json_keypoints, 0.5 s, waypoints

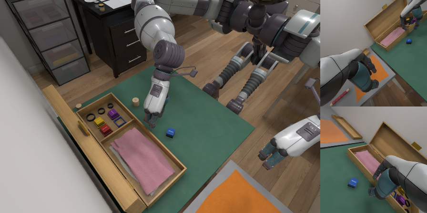R 855 31 82, 1 -1 -100, 94 33 0, 19, tips 21 31 153, 22 86 155, 9 54 92. L 715 400 154, -1 0 -100, -98 21 1, 26, tips 21 -35 153, 30 -81 155, 6 -82 155. Base. Camera 1132 333 675, -43 -45 -78, -74 68 2
{"right": {"points": [854.8, 32.8, 202.1, 837.1, 25.0, 82.1, 873.9, 38.0, 82.2], "thumb": [21.0, 30.7, 153.1], "index": [22.4, 86.1, 154.6], "middle": [8.9, 54.1, 92.1]}, "left": {"points": [716.0, 400.3, 274.1, 692.6, 405.2, 154.2, 738.0, 395.5, 153.9], "thumb": [21.2, -34.6, 153.1], "index": [29.7, -81.1, 154.9], "middle": [5.8, -81.8, 154.7]}, "base": [0.0, 0.0, 0.000]}

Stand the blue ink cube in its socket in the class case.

{"right": {"points": [828.8, 80.5, 187.8, 811.8, 72.3, 67.7, 847.4, 89.1, 68.0], "thumb": [21.3, 31.2, 153.1], "index": [22.3, 85.5, 154.5], "middle": [8.9, 54.3, 91.7]}, "left": {"points": [715.8, 400.4, 273.6, 692.4, 405.4, 153.7, 737.8, 395.7, 153.4], "thumb": [21.3, -34.8, 153.3], "index": [29.9, -81.7, 154.9]}, "base": [0.0, 0.1, 0.000]}
